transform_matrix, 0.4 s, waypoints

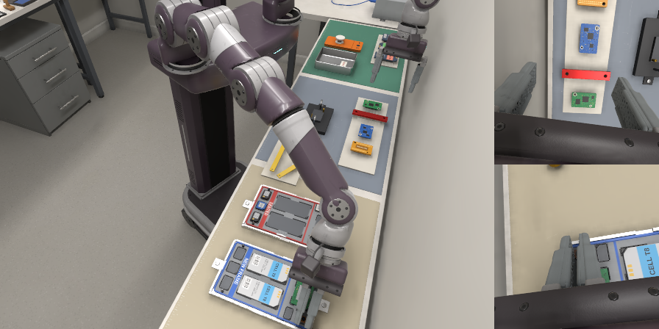R 678 -405 892, 28 -61 -74, -91 -41 0, 9. L 456 219 1013, 9 -24 -97, -95 -31 -2, 94. Camera 756 -625 1550, -49 46 -74, 69 73 0
right matrix: 0.304 -0.912 0.276 0.678 -0.680 -0.411 -0.607 -0.405 0.667 -0.003 -0.745 0.892; gripper: 0.009
left matrix: 0.292 -0.952 0.094 0.456 -0.922 -0.306 -0.238 0.219 0.255 -0.017 -0.967 1.013; gripper: 0.094

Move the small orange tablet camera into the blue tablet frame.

right matrix: 0.304 -0.911 0.278 0.678 -0.679 -0.412 -0.608 -0.404 0.668 -0.004 -0.744 0.885; gripper: 0.008
left matrix: 0.292 -0.952 0.094 0.457 -0.922 -0.306 -0.238 0.219 0.255 -0.017 -0.967 1.012
